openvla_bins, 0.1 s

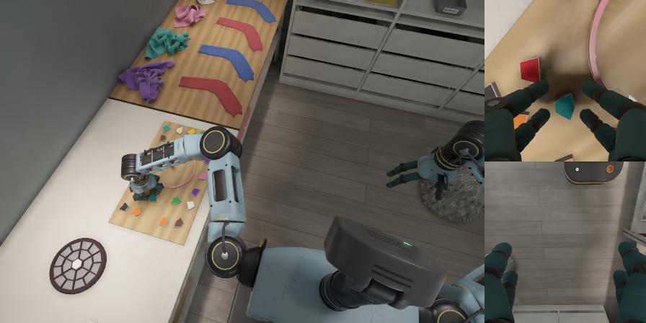R 490 67 784, -2 51 86, -96 -25 12, 112, tips 19 -66 131, 19 66 131, -19 66 131, -19 -66 131. L -353 112 1046, -8 42 90, 87 -41 27, 34, tips 19 25 131, 19 -25 131, -19 -26 131, -19 25 131. Base. Camera 1791, 2 -50 -86

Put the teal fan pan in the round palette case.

128 128 128 128 128 128 255 128 128 128 128 128 128 128 128 128 128 128 128 128 129 130 128 129 127 76 128 128 128 128 129 128 128 129 128 128 126 128 128 128 128
